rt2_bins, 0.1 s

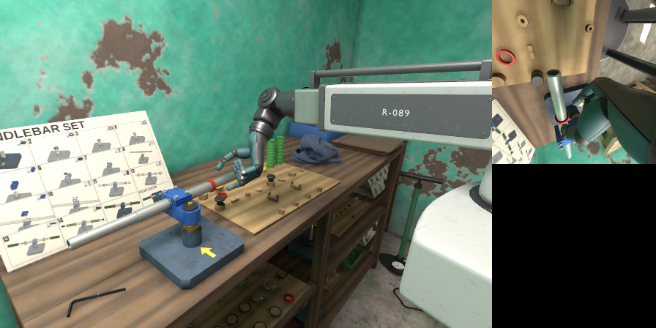R 576 205 137, 26 88 -40, -60 -18 -78, 23, tips 15 18 122, 15 77 123, 7 36 86, -8 31 78, -18 32 70. Base. Camera -15 545 433, 77 -53 -36, -56 -83 2

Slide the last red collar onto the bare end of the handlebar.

0 132 126 136 130 120 136 193 128 128 128 128 128 128 128 128 128 128 128 128 128 128 128 128 128 128
